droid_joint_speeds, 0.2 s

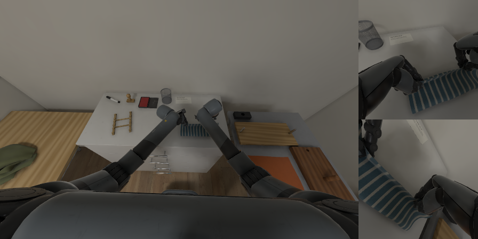R joints 18 13 -28 84 -2 -83 23, 558 -194 912, -29 -30 -91, 95 1 -31, 0, tips 17 39 122, 24 51 125, 6 48 125, -14 43 57. L joints 18 8 -33 84 24 -61 51, 553 -29 910, -26 -53 -81, -95 -1 32, 0, tips 15 -40 123, 24 -48 124, 6 -51 123, -14 -42 56. Torso joints 831. Base. Head 2 55. Camera 123 2 1575, 57 2 -82, 3 -100 0

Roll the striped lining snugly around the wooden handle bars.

[0.33, 0.01, -0.06, -0.47, 0.35, -0.10, -0.07, 1.00, 0.000, 0.000, 0.000, 0.000, 0.000, 0.000, 0.000, 0.000, 0.000, 0.000, 0.000, 0.000, 0.32, 0.10, -0.10, -0.36, 0.47, -0.07, 0.09, 1.00, 0.000, 0.000, 0.000, 0.000, 0.000, 0.000, 0.000, 0.000, 0.000, 0.000, 0.000, 0.000, 0.005, 0.000, 0.000, 0.00, 0.00, 0.00]
